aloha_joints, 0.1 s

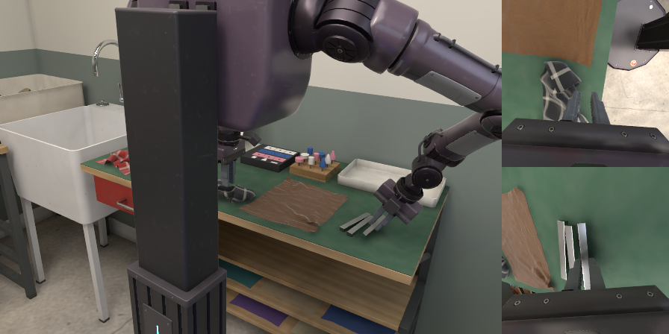R joints 46 57 -83 87 -44 5 115, 426 -213 850, 4 48 -88, -6 -87 -48, 12. L joints 64 57 -104 120 -64 -30 61, 305 204 901, 1 0 -100, -100 -5 -1, 18. Torso joints 875. Base. Camera -565 -488 1404, 76 53 -38, 58 -81 2
[1.117, 0.991, -1.807, 2.091, -1.124, -0.521, 1.063, 0.16, 0.809, 1.001, -1.452, 1.525, -0.774, 0.094, 2.002, 0.11, 0.875, 0.000, 0.000, 0.000]

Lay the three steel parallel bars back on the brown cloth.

[1.117, 0.991, -1.807, 2.091, -1.124, -0.521, 1.063, 0.16, 0.765, 1.022, -1.430, 1.474, -0.719, 0.242, 1.954, 0.00, 0.875, 0.000, 0.000, 0.000]
